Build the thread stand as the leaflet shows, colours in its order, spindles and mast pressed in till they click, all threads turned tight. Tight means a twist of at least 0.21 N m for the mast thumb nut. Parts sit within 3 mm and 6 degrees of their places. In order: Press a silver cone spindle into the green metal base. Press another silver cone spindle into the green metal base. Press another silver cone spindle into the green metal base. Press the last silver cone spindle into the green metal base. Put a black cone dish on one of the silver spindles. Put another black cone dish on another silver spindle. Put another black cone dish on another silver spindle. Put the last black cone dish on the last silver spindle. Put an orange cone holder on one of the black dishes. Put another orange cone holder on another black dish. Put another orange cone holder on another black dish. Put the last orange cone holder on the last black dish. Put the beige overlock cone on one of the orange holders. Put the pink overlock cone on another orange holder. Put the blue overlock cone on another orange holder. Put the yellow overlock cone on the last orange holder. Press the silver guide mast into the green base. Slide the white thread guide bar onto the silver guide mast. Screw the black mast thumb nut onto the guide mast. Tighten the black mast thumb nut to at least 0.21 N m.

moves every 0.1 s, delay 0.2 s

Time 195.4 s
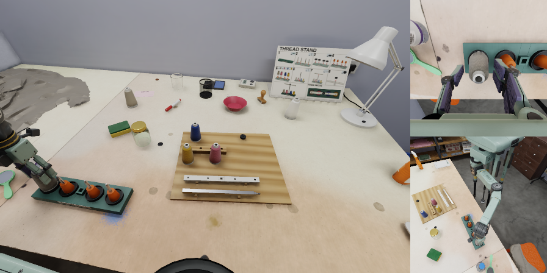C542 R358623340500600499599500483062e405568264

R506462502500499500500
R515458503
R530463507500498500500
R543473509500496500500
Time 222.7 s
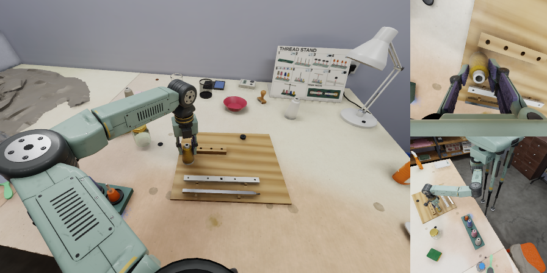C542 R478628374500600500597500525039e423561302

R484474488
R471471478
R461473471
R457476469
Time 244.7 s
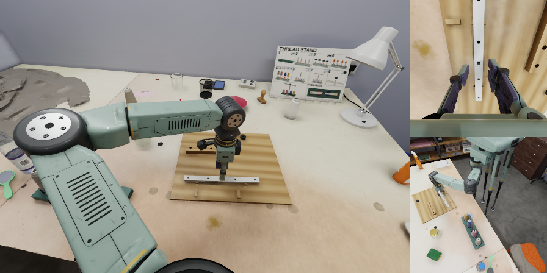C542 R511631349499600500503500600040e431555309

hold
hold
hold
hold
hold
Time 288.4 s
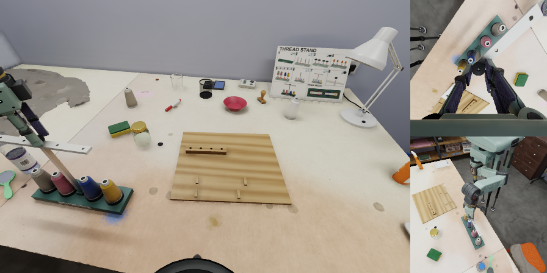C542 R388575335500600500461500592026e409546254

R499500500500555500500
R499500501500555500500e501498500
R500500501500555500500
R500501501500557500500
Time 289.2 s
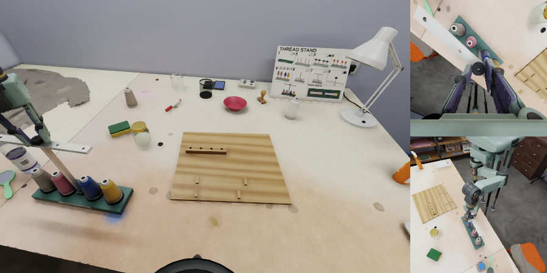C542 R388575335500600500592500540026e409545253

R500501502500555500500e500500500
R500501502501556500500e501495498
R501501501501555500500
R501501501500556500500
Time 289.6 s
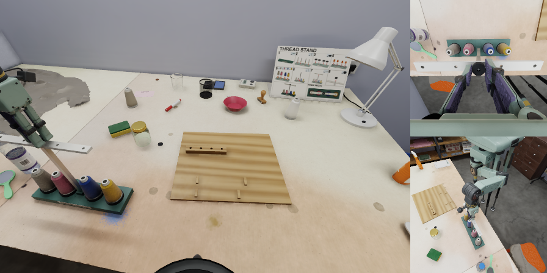C542 R388576335500600500593500464026e409545253

R501501502500555500500e501499500
R501501501500556500500
R501501501500556500500
R501501501500556500500e499503501
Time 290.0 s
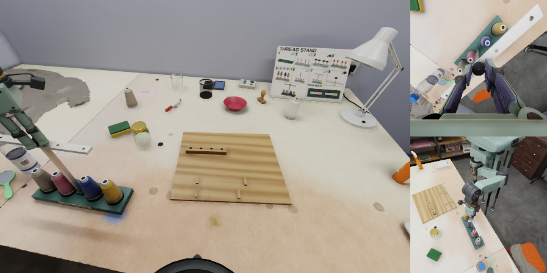C542 R388575335500600500540500409026e409545253

R501501501500557500500e502495498
R501501501500555500500
R501501501500555500500
R501501500500554500500
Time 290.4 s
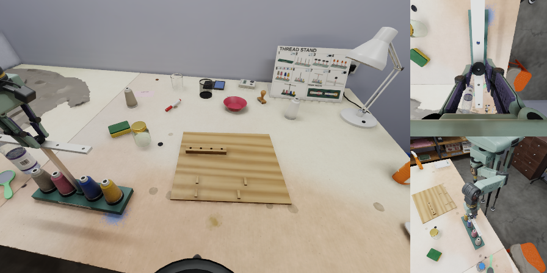C542 R388575335500600500463500407026e409545253

R501501500500551500500
R501501500500544500500
R501501500500528500500
hold
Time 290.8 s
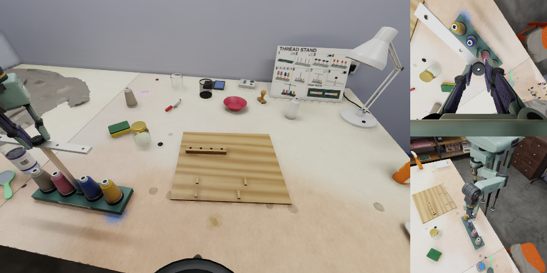C542 R388575335500600500412500453026e408549254

hold
hold
R500501500500500499512
hold
hold
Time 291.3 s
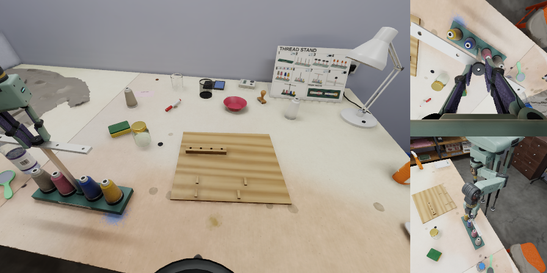C542 R388575335500600500408500462026e408549254

hold
hold
hold
hold
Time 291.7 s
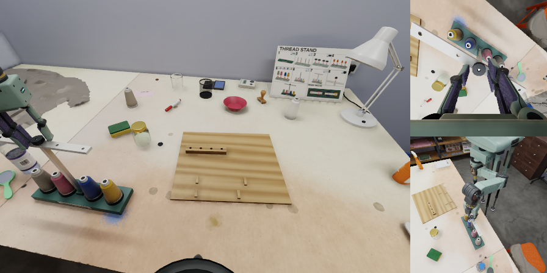C542 R388576335500600500408501462038e408549254

hold
R500500500500479500500
R500500500500457500500
R500500500500447500500
R500499500500446500500
R500500500500445500500e504488497
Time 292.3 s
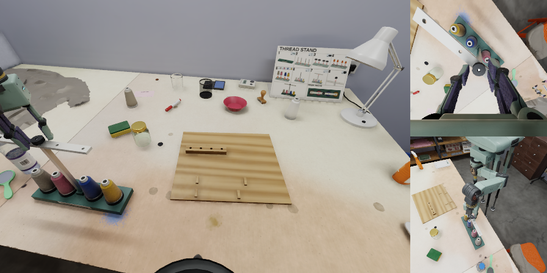C542 R388576335500600500428500431038e409547254

R500500500500445500500
R500499500500446500500
R500500500500446500500
R500500500500446500500
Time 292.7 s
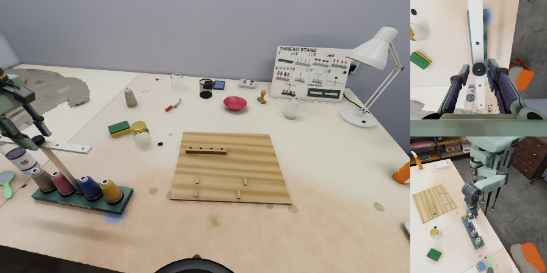C542 R388576335500600500497500400038e410543252

R500500500500446500500e502494499
R500499500500446500500e500499500
R500500500500445500500
R500501500500446500500e500501499
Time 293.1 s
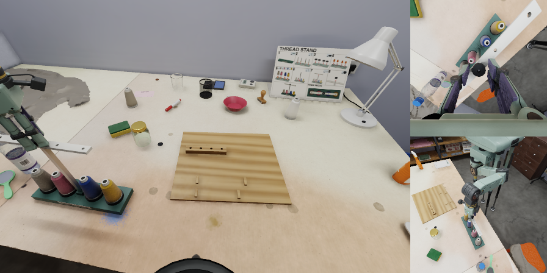C542 R388576335500600500568500426038e411541252

R500500500501445500500e499503500
R500500500501446500500
R500500500500446500500e500500500
R500499500500446500500
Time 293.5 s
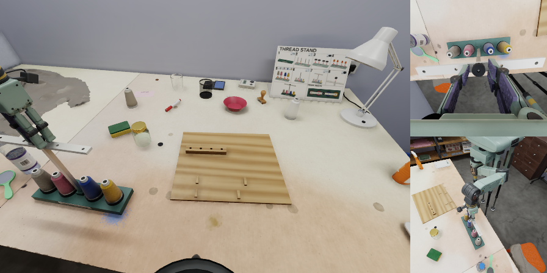C542 R388576335500600500600500494038e411541252

R500500500500446500500e500500500
R500500500500446500500e500501500
R500501500500446499500e499503501
R500500500500448500500e500501500
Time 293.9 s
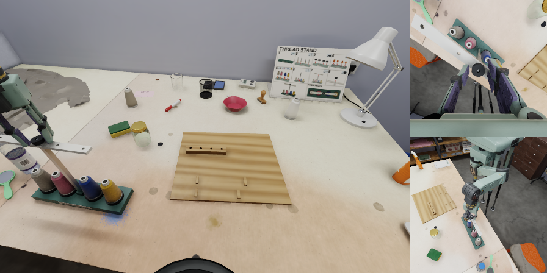C542 R388576335500600500576500565038e411540252

R500500500500452500500
R501500500500471500500
R500500500500488500500
R500500500500498500500
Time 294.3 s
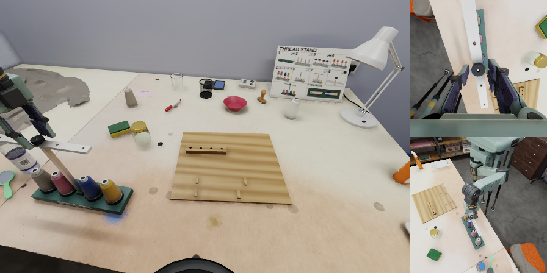C542 R388575335500600500517500598038e412540252

R500500500500500500462
hold
hold
hold
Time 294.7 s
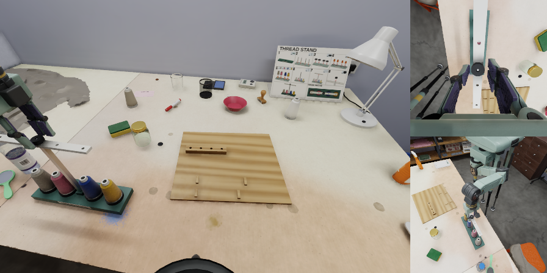C542 R388575335500600500513500599034e412539252

hold
hold
R500500501500504500500
R500500501500520500500
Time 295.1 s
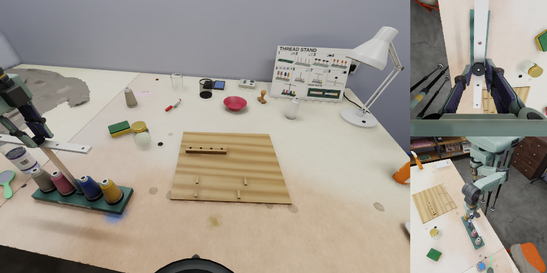C542 R388576335500600500513500599026e412539252

R500500501500538500500
R500500501500549500500
R500500501500553500500
R500500501500554500500
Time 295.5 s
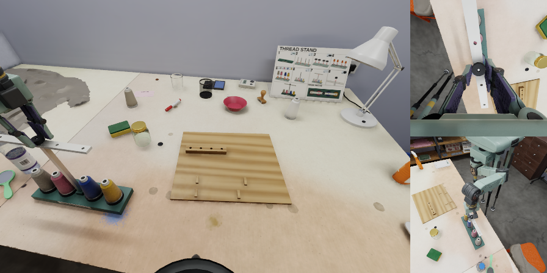C542 R388576335500600500546500589026e411542252

R500500501500555500500
R500500501500556500500
R500500501500555500500e500500500
R500500501500555500500
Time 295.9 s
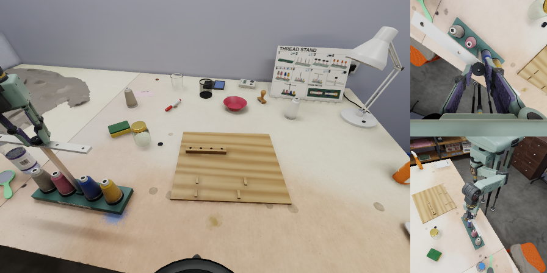C542 R388576335500600500594500533026e409546253

R501500501500556500500
R501499501500555500500
R501499501500554500500e501497500
R501499501500554500500e502494499
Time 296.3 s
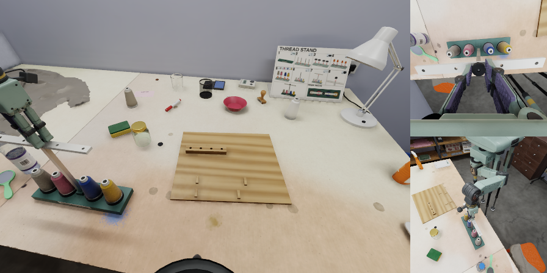C542 R388576335500600500591500457026e409547254

R501499501501554500500
R501499501500551499500
R501499501500547500500e502495499
R501499501500543500500
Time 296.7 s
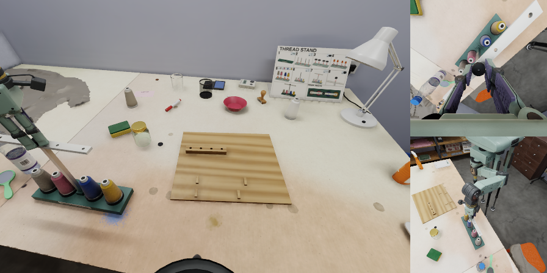C542 R388576335500600500537500407026e409547253

R501499500500538500500
R500499500500537499500
R500499500500534500500
R500499501500533500500e501498500
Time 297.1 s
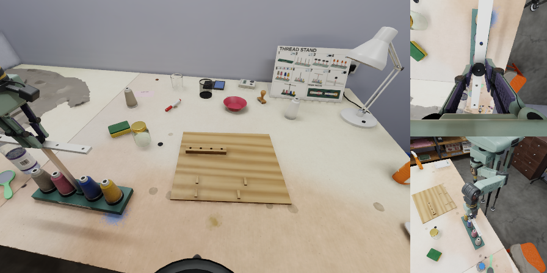C542 R388576335500600500481500402026e409546253

R500499501500531500500e504489498
R500499501500529500500
R500499500501526500500
R500499500501523500500
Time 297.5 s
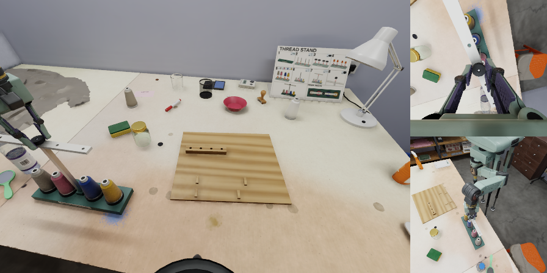C542 R388576335500600500440500420027e410545253

R500500500500520500500
R500500501500514500500
hold
hold
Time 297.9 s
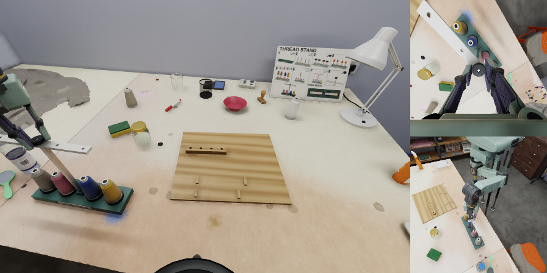C542 R388576335500600500420500440026e409546253

hold
R500500501500500501512
hold
R500500500500500500500
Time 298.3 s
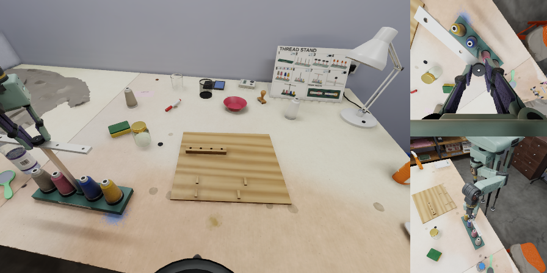C542 R388576335500600500418500443026e409546253

hold
hold
hold
hold
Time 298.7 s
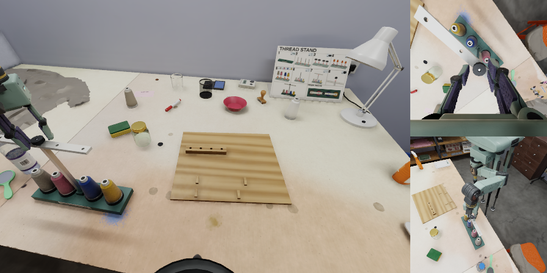C542 R388576335500600500418500443038e409546253

R500491500
R500481499
R502469496
R505465490
R510471478
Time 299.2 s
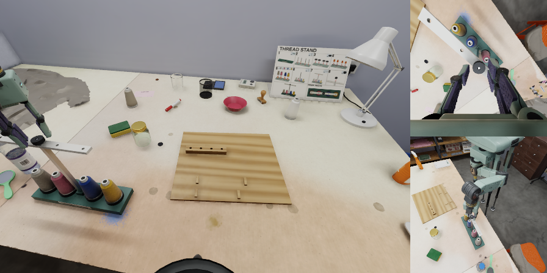C542 R388571335500600500418500443038e410543254

R514481467
R518490458
R520495455
R518499458
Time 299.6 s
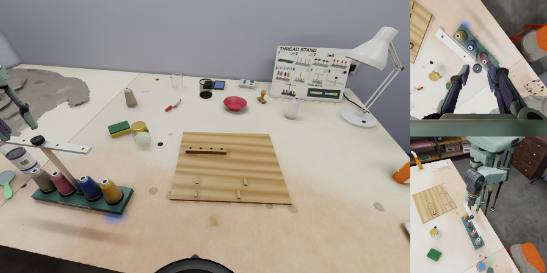C542 R393560325500600500418500443038e412539244

R516500463
R512500473
R508500482e505498482
R504500491e503498491
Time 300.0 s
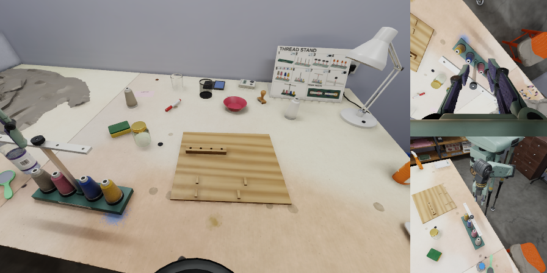C542 R400559309499600501418500443038e413540229

hold
hold
hold
hold
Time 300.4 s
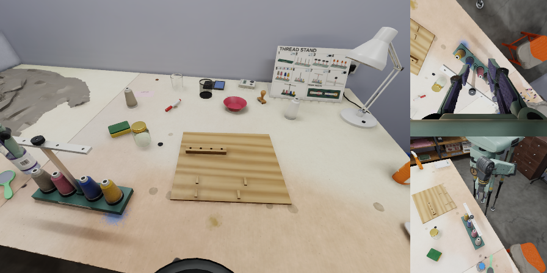C542 R402559306500600500418500443038e414540227

hold
hold
hold
hold
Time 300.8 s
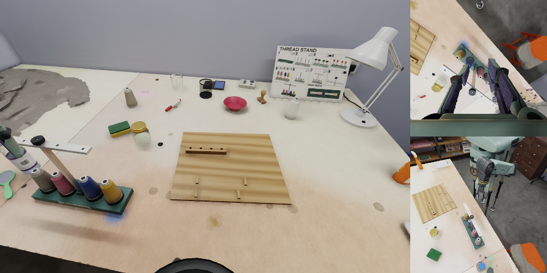C542 R401559306500600500418500443038e414540227

hold
hold
hold
hold
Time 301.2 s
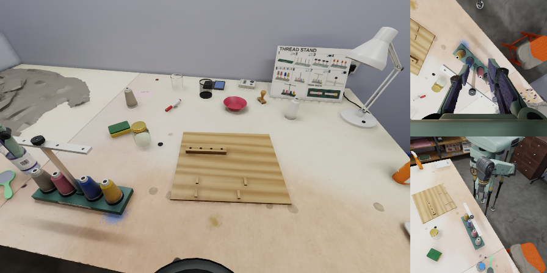C542 R401559306500600500418500443038e414540227

done
